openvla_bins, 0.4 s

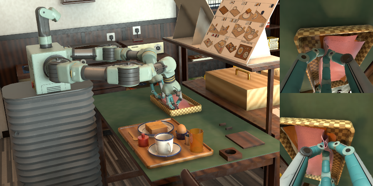R 179 66 1977, 21 84 49, -96 10 24, 0, tips 0 -6 148, 8 7 148, -7 2 148. L 125 16 2146, 31 93 21, 64 -37 68, 0, tips 0 5 148, 9 -8 148, -6 -3 148. Base. Camera 702, -6 -95 -30

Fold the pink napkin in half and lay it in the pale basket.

127 128 128 128 128 128 0 128 125 128 130 129 129 126 129 129 127 129 127 128 128 128 11 128 132 129 131 126 130 124 126 129 128 128 128
